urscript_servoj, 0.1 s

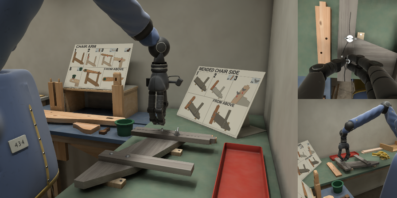R joints 144 4 -115 108 -52 44 -60, 585 167 909, 0 0 -100, -22 -98 0, 4, tips 0 -15 176, 15 12 178, -15 11 178. Torso joints 352. Base. Camera 677 -729 1175, -14 97 -21, 99 14 -1
servoj([2.5082, 0.0641, -2.0053, 1.8801, -0.9123, 0.7747, -1.0451])
rq_move(248)
set_thumb([0.000, -0.015, 0.176])
set_index([0.015, 0.012, 0.178])
set_middle([-0.015, 0.011, 0.178])
set_torso([0.352])
set_base([0.000, 0.000, 0.0000])

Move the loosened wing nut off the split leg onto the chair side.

servoj([2.4879, 0.1466, -1.9587, 1.9577, -0.9831, 0.7448, -0.6593])
rq_move(255)
set_thumb([0.000, -0.007, 0.173])
set_index([0.015, 0.006, 0.176])
set_middle([-0.015, 0.006, 0.176])
set_base([0.000, 0.000, 0.0002])
